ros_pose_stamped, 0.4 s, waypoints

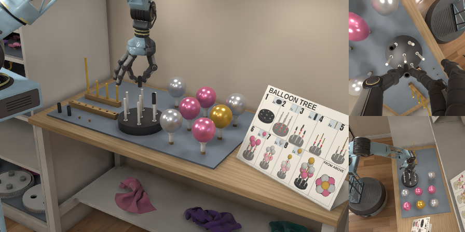R 700 0 229, -7 4 -100, -87 50 8, 9, tips 0 -18 175, 30 94 176, 0 15 177, -30 94 176. Camera -535 -1323 910, 67 61 -43, 68 -74 0
pose: {position: {x: 0.7004, y: -0.0002, z: 0.2288}, orientation: {x: 0.501, y: -0.864, z: -0.035, w: 0.019}}
gripper: {position: 0.0094}
thumb: {thumb_x: 0.0000, thumb_y: -0.0182, thumb_z: 0.1751}
index: {index_x: 0.0303, index_y: 0.0942, index_z: 0.1762}
middle: {middle_x: 0.0000, middle_y: 0.0145, middle_z: 0.1775}
ring: {ring_x: -0.0303, ring_y: 0.0940, ring_z: 0.1760}

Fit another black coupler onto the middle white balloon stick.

pose: {position: {x: 0.7001, y: 0.0007, z: 0.1930}, orientation: {x: 0.502, y: -0.864, z: -0.033, w: 0.009}}
gripper: {position: 0.0000}
thumb: {thumb_x: 0.0000, thumb_y: 0.0021, thumb_z: 0.1662}
index: {index_x: 0.0303, index_y: 0.0951, index_z: 0.1761}
middle: {middle_x: 0.0000, middle_y: -0.0167, middle_z: 0.1615}
ring: {ring_x: -0.0303, ring_y: 0.0941, ring_z: 0.1759}
